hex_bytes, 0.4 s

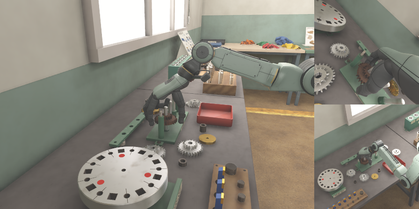R 28 342 717, 0 100 0, -100 0 -5, 86, tips 20 3 149, 31 107 150, 8 107 150, -14 48 80. Base. Camera 395, 0 37 93, 100 1 0

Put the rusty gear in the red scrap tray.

80080080080080080063480284D8047FF7B88007FF7BA800800800800800800800
